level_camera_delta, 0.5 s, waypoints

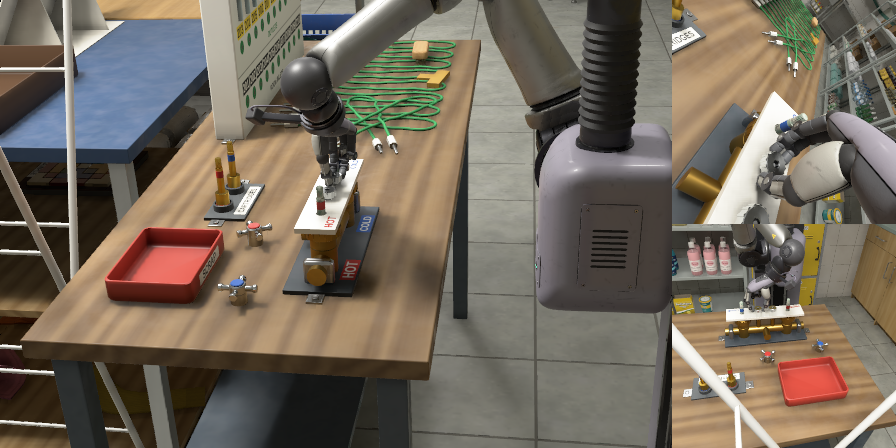R -37 582 1341, 1 100 0, 37 0 93, 19, tips 14 23 104, 20 55 105, 5 55 104, -8 34 50. Base. Camera 1495, -3 44 90, 100 6 0

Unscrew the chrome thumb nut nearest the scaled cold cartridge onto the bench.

R500499500499346500486t501514496i499493498m500498499r500500499 B500500500
